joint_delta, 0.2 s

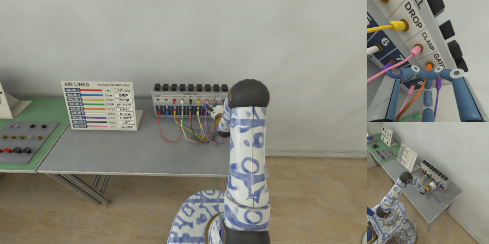R joints 1 42 -5 119 -6 -59 66, 693 -41 1011, 98 -1 -21, 9 -87 48, 0, tips 0 -7 131, 3 3 132, -8 5 132. Torso joints 572. Base. Head 0 48. Camera 15 151 1595, 67 0 -74, 0 -100 0

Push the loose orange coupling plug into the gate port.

R500511501475501512501527t500522480i475484468m529483466
